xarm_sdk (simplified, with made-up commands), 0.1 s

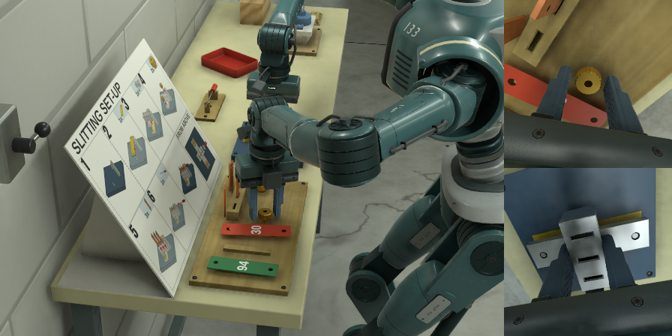R 394 -64 53, 1 0 -100, 100 -1 1, 30. L 368 240 32, 1 0 -100, -91 -41 -1, 37. Base. Camera 216 1493 891, 12 -85 -52, -99 -15 1
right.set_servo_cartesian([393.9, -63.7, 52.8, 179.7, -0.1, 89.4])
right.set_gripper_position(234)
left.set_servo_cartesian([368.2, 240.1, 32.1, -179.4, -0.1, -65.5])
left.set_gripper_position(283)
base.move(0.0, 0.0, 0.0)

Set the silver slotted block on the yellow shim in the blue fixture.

right.set_servo_cartesian([393.9, -63.7, 47.8, 179.6, -0.1, 89.4])
right.set_gripper_position(172)
left.set_servo_cartesian([368.1, 240.1, 32.2, -179.3, -0.1, -65.5])
base.move(-0.2, 0.2, 0.0)
